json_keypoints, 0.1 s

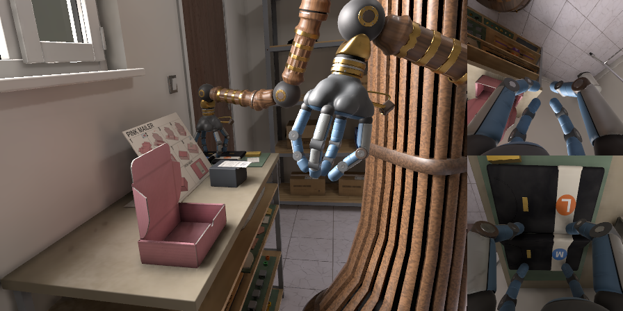R 447 -692 45, 2 -1 -100, 97 26 2, 118, tips 0 -69 179, 68 0 179, 0 68 179, -68 0 179. L 417 355 240, 31 1 -95, -67 71 -22, 36, tips 0 28 179, 28 0 179, 0 -28 178, -28 0 179. Base. Camera 735 966 454, -22 -94 -25, -96 25 -8
{"right": {"points": [445.2, -691.0, 165.3, 380.6, -710.0, 44.3, 514.2, -674.2, 46.4], "thumb": [0.0, -69.5, 179.0], "index": [68.1, 0.3, 178.8], "middle": [-0.1, 68.4, 179.0], "ring": [-68.0, -0.5, 178.9]}, "left": {"points": [379.8, 354.3, 354.3, 398.7, 375.0, 234.3, 436.2, 335.6, 246.4], "thumb": [0.0, 27.5, 178.9], "index": [28.2, 0.2, 178.9], "middle": [-0.2, -27.8, 178.3], "ring": [-27.7, 0.1, 178.8]}, "base": [0.0, 0.0, 0.000]}

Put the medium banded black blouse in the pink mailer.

{"right": {"points": [443.4, -689.9, 164.8, 382.7, -707.7, 43.9, 508.2, -674.0, 45.8], "thumb": [0.0, -64.6, 179.0], "index": [63.1, 0.3, 178.8], "middle": [-0.1, 63.4, 179.0], "ring": [-63.0, -0.5, 178.9]}, "left": {"points": [379.9, 354.1, 354.3, 398.6, 375.1, 234.3, 436.4, 335.5, 246.4], "thumb": [0.0, 27.5, 178.8], "index": [28.2, 0.2, 178.4], "middle": [-0.2, -28.2, 178.5], "ring": [-27.8, 0.1, 178.3]}, "base": [0.0, 0.1, 0.000]}
